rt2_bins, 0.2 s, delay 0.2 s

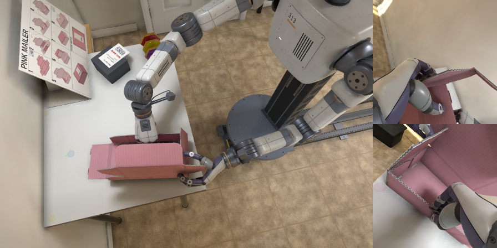R 677 -22 851, -1 -8 -100, 35 93 -8, 0, tips 9 33 123, 20 46 124, 3 45 121, -12 45 119, -28 49 109. L 640 150 924, 73 -69 2, -67 -70 27, 59, tips 7 -1 123, 21 -74 126, 4 -74 125, -13 -75 121, -28 -95 107. Camera 717 344 1761, -18 -36 -92, -87 49 -2

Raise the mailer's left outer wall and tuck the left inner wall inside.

0 128 128 128 128 128 128 255 128 128 128 128 128 128 128 128 128 128 128 128 128 128 128 132 123 112 132 136 113 96 131 128 127 128 128 128 128 128 128 127 126 128 128 128 128
